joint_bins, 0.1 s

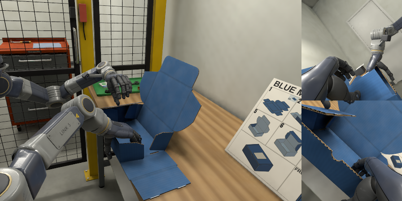R joints 37 93 -86 104 61 -63 52, 527 -58 861, 12 4 -99, 92 38 12, 76, tips 15 1 124, 21 93 125, 4 92 125, -12 92 122, -27 93 108. L joints 46 62 -49 79 124 -70 -58, 536 110 977, 18 -74 -65, -14 64 -76, 37, tips 15 -21 124, 21 -73 126, 4 -73 126, -13 -73 122, -27 -77 109. Torso joints 402. Base. Camera 453 -671 1321, 24 88 -40, 97 -24 6

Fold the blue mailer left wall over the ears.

128 128 128 128 128 128 128 200 128 128 128 128 128 128 128 128 128 128 128 128 128 128 128 127 132 127 127 126 127 131 67 128 124 128 128 128 128 128 128 128 128 128 128 128 132 128 128 128 128 128
